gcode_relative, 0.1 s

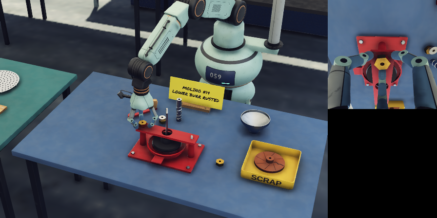R 623 -173 900, -1 0 -100, -87 49 1, 44, tips 0 -30 146, 26 15 147, -26 15 146. Base. Camera 2041 475 2047, -77 -30 -57, -36 93 0

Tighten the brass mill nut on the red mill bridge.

G91 G1 X0.0 Y0.0 Z0.0 A0.0 B0.0 C0.0 S44.0
